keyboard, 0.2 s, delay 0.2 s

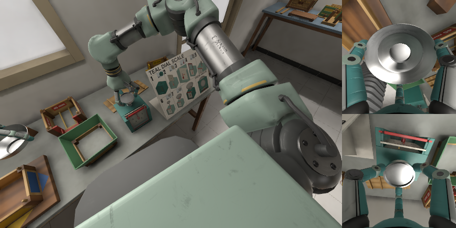R -216 450 395, 1 100 2, -95 1 -32, 66, tips 0 -41 145, 35 20 145, -36 20 145. L -616 438 158, 0 100 0, -67 0 74, 141, tips 0 83 145, 67 -36 147, -67 -36 147. Base. Camera 633, 0 83 55, 100 0 0

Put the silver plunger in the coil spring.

R> f4 x1 thumb 0 -9 3 index 10 6 3 middle -12 7 4 L> x15
